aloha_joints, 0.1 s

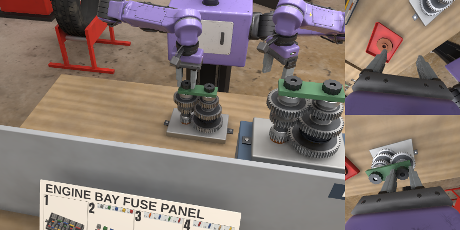R joints 122 21 82 86 -22 -118 -72, 477 -33 995, 1 0 -100, -7 -100 0, 34. L joints 121 54 90 100 -8 -145 -127, 452 246 1038, 0 0 -100, -82 -57 0, 80. Torso joints 597. Base. Camera 1388 95 1662, -74 -14 -66, -18 98 -1
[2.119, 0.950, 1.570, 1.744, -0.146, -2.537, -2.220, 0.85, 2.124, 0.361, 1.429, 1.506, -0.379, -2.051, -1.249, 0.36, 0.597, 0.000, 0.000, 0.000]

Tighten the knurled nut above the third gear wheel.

[2.120, 0.950, 1.569, 1.742, -0.145, -2.539, -2.221, 0.85, 2.258, 0.328, 1.257, 1.500, -0.312, -1.915, -0.739, 0.00, 0.597, 0.000, 0.000, 0.000]
